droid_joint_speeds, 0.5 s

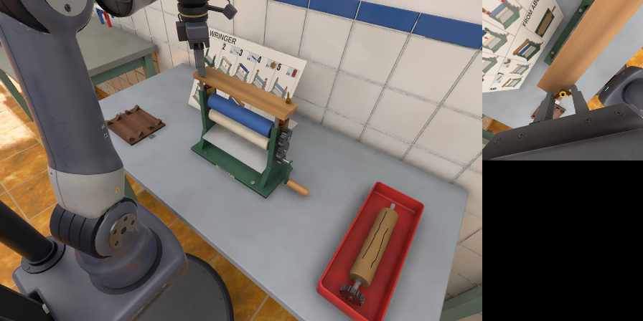R joints -18 20 70 0 90 55, 471 134 289, 1 -1 -100, -60 -80 0, 33. Torso joints 393. Camera 42 -352 607, 54 43 -73, 63 -77 2

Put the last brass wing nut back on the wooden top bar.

[0.00, 0.00, -0.01, -0.01, 0.02, 0.50, 1.00, 0.000]
